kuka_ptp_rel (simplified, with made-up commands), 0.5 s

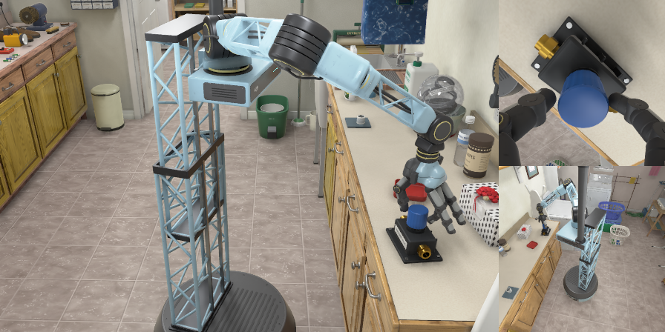R joints 52 77 57 100 99 -56 -112, 707 -143 124, 0 0 -100, 89 -45 0, 63, tips 0 -44 176, 30 118 163, 0 43 178, -30 118 163. Torso joints 839. Base. Camera 677 -1508 962, -30 83 -47, 94 33 -2

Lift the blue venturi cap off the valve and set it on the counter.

PTP_REL {A1 -1.73, A2 -2.27, A3 -3.02, A4 -0.26, A5 3.12, A6 2.92, A7 43.28}
GRIP(63.8)
SET_index({index_x 0.0, index_y 2.4, index_z -2.0})
SET_ring({ring_x 0.0, ring_y 4.1, ring_z -3.5})
